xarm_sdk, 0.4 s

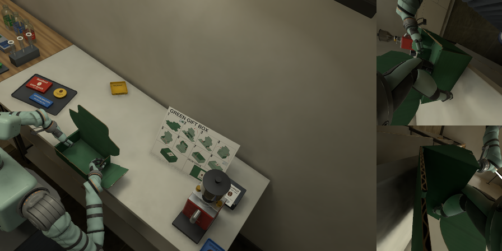R 428 -116 917, 90 -1 -43, 0 100 -1, 0, tips 12 34 104, 17 44 105, 3 45 106. L 400 117 909, 42 0 -91, 2 100 0, 54, tips 12 -6 105, 18 -72 105, 3 -73 105. Base. Camera -138 -732 2316, 59 24 -77, 57 -80 19
right.set_servo_cartesian([428.5, -115.8, 917.2, -179.2, 64.8, -179.5])
right.set_gripper_position(0)
right.move_thumb(11.7, 33.5, 104.4)
right.move_index(17.2, 44.3, 105.0)
right.move_middle(3.2, 44.6, 105.8)
left.set_servo_cartesian([400.5, 116.8, 909.1, 179.7, 24.7, 178.8])
left.set_gripper_position(568)
left.move_thumb(12.1, -6.3, 104.7)
left.move_index(17.6, -72.3, 105.2)
left.move_middle(2.9, -73.2, 105.4)
base.move(0.0, 0.0, 0.0)

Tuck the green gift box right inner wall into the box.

right.set_servo_cartesian([428.5, -116.2, 916.3, -179.2, 65.0, -179.5])
right.move_thumb(12.3, 45.8, 100.1)
right.move_index(16.9, 37.6, 102.4)
right.move_middle(4.2, 38.6, 102.8)
left.set_servo_cartesian([384.1, 116.2, 948.7, 179.9, 24.9, 178.7])
left.set_gripper_position(598)
left.move_thumb(12.2, -4.9, 104.7)
left.move_index(17.5, -73.6, 105.1)
left.move_middle(3.0, -74.3, 105.4)
base.move(-0.1, 0.1, 0.0)
